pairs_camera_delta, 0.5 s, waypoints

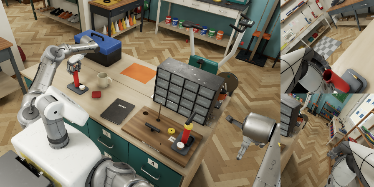R 416 213 820, -6 77 64, 81 -34 49, 104, tips 9 -10 133, 25 112 135, 7 113 135, -11 113 131. L -468 -160 1512, -6 77 64, 78 -36 51, 33, tips 15 -27 134, 26 -76 136, 7 -75 135, -11 -43 71. Base. Camera 1026, 6 -77 -64

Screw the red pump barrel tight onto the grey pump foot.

R: position x=+0 y=+0 z=+0 rotation rx=+0.0 ry=+0.0 rz=+0.0 | L: position x=+0 y=+0 z=+1 rotation rx=-0.6 ry=+6.6 rz=+5.6 grip=-21 thumb thumb_x=+2 thumb_y=-30 thumb_z=-9 index index_x=-2 index_y=+17 index_z=-4 middle middle_x=-1 middle_y=+14 middle_z=-5 ring ring_x=+0 ring_y=+0 ring_z=-5 | base forward=+0 left=+0 turn_left=+0.0
